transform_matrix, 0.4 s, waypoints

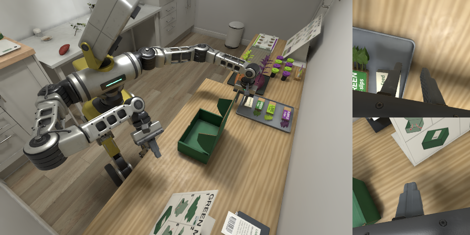R 450 -37 933, 64 -6 -76, -9 -100 0, 0. L 450 565 836, 0 0 -100, -95 -31 0, 34. Base. Camera 759 -225 1552, -49 45 -75, 67 74 1
right matrix: 0.761 -0.091 0.642 0.450 -0.070 -0.996 -0.058 -0.037 0.645 -0.001 -0.764 0.933; gripper: 0.000
left matrix: 0.311 -0.950 0.004 0.450 -0.950 -0.311 0.000 0.565 0.001 -0.004 -1.000 0.836; gripper: 0.034
base: 0.000 0.000 0.000

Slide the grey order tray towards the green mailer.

left matrix: 0.311 -0.950 0.004 0.452 -0.950 -0.311 0.001 0.565 0.001 -0.004 -1.000 0.788
